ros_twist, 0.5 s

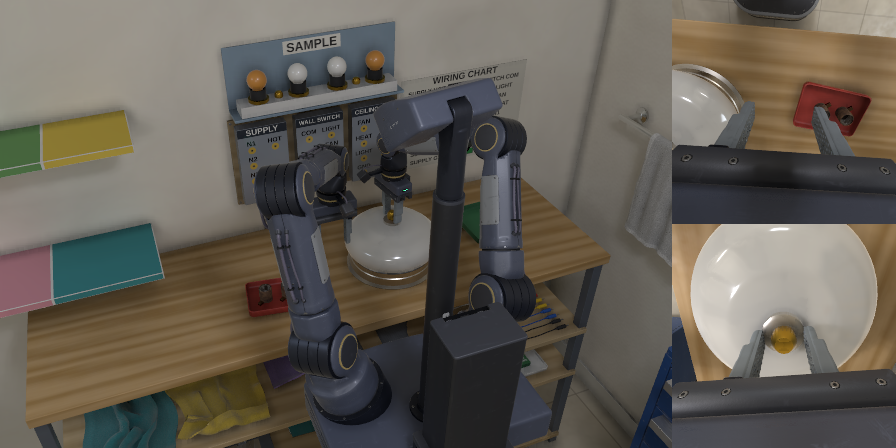R 516 -147 1022, 0 0 -100, 98 18 0, 42. L 387 66 1082, 0 0 -100, 0 100 0, 62. Base. Camera -819 460 2042, 77 -26 -58, -34 -94 -3

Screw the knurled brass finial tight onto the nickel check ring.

right_twist: {linear: {x: -0.014, y: -0.022, z: 0.076}, angular: {x: 0.00, y: 0.00, z: 0.19}}
right_gripper: {position: 0.042}
left_twist: {linear: {x: 0.000, y: 0.000, z: 0.000}, angular: {x: 0.00, y: 0.00, z: 0.00}}
left_gripper: {position: 0.062}
cmd_vel: {linear: {x: 0.000, y: 0.000}, angular: {z: 0.000}}
